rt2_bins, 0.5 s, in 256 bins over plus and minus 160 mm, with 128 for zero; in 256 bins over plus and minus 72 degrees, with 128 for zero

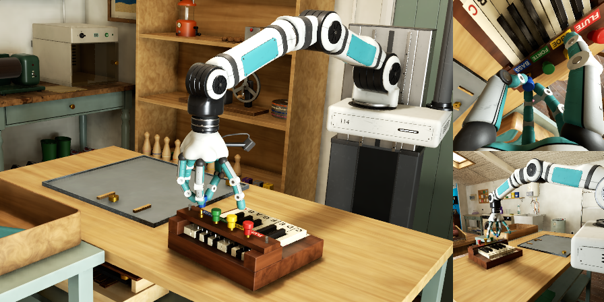R 762 -194 936, 0 0 -100, 96 -28 0, 16, tips 0 -16 146, 89 -29 145, 9 13 146, -10 13 146, -89 -29 145. Base. Camera 1770 366 1358, -86 -43 -26, -46 89 5

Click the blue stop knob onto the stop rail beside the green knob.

0 129 128 124 128 128 128 253 128 128 128 128 128 128 128 128 128 128 128 128 128 128 128 128 128 128
